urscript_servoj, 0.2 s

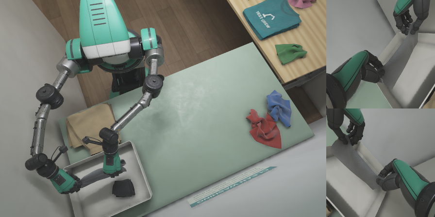R joints 123 26 -89 33 111 -68 -28, 763 -236 237, 10 8 -99, 82 55 13, 3, tips 17 41 122, 16 60 126, 3 58 125, -13 52 122, -28 54 109. L joints 118 -2 -73 43 62 -73 34, 725 -70 235, 11 -2 -99, -97 20 -11, 3, tips 17 -42 122, 18 -61 125, 3 -59 124, -13 -56 122, -28 -56 109. Torso joints 136. Base. Camera 761 190 1206, -29 2 -96, 15 99 -2
servoj([2.1405, 0.4563, -1.5450, 0.5712, 1.9361, -1.1831, -0.4839]) # right
rq_move(247) # right
set_thumb([0.017, 0.041, 0.122]) # right
set_index([0.016, 0.060, 0.126]) # right
set_middle([0.003, 0.058, 0.125]) # right
set_ring([-0.013, 0.052, 0.122]) # right
set_little([-0.028, 0.054, 0.109]) # right
servoj([2.0526, -0.0370, -1.2730, 0.7558, 1.0831, -1.2768, 0.5993]) # left
rq_move(248) # left
set_thumb([0.017, -0.042, 0.122]) # left
set_index([0.018, -0.061, 0.125]) # left
set_middle([0.003, -0.059, 0.124]) # left
set_ring([-0.013, -0.056, 0.122]) # left
set_little([-0.028, -0.056, 0.109]) # left
set_torso([0.136])
set_base([0.000, 0.000, 0.0000])

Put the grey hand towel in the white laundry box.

servoj([2.1390, 0.4576, -1.5446, 0.5664, 1.9361, -1.1838, -0.4888]) # right
rq_move(255) # right
set_thumb([0.019, 0.069, 0.108]) # right
set_index([0.019, 0.038, 0.117]) # right
set_middle([0.005, 0.048, 0.120]) # right
set_ring([-0.012, 0.051, 0.121]) # right
servoj([2.0543, -0.0455, -1.2734, 0.7411, 1.0827, -1.2754, 0.5947]) # left
rq_move(255) # left
set_thumb([0.019, -0.067, 0.108]) # left
set_index([0.019, -0.041, 0.117]) # left
set_middle([0.004, -0.051, 0.121]) # left
set_ring([-0.013, -0.054, 0.121]) # left
set_base([0.000, 0.000, -0.0001])
